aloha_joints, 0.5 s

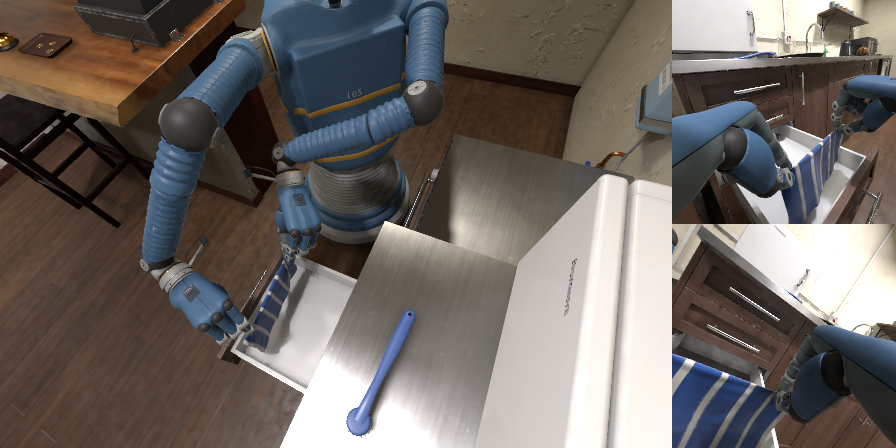R joints 112 18 -41 91 -62 88 35, 713 -561 210, 49 28 -83, 73 40 56, 0, tips 27 62 196, 30 87 198, 11 72 101, -19 69 90. L joints 89 -23 70 90 32 91 -34, 542 -386 210, 37 -40 -84, -92 -28 -27, 0, tips 27 -59 198, 31 -83 200, 11 -72 101, -19 -69 90. Torso joints 33. Camera 1013 -290 1109, -50 7 -86, 33 94 -11
[1.557, -0.403, 1.228, 1.565, 0.554, 1.588, -0.585, 0.00, 0.027, -0.059, 0.198, 0.031, -0.083, 0.200, 0.011, -0.072, 0.101, -0.019, -0.069, 0.090, 1.955, 0.314, -0.707, 1.593, -1.074, 1.530, 0.611, 0.00, 0.027, 0.062, 0.196, 0.030, 0.087, 0.198, 0.011, 0.072, 0.101, -0.019, 0.069, 0.090, 0.033]

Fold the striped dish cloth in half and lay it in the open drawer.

[1.559, -0.401, 1.235, 1.567, 0.554, 1.592, -0.590, 0.00, 0.028, -0.069, 0.196, 0.032, -0.074, 0.197, 0.011, -0.072, 0.101, -0.019, -0.069, 0.090, 1.959, 0.312, -0.709, 1.595, -1.074, 1.530, 0.612, 0.00, 0.027, 0.064, 0.196, 0.031, 0.085, 0.198, 0.011, 0.072, 0.101, -0.019, 0.069, 0.090, 0.026]
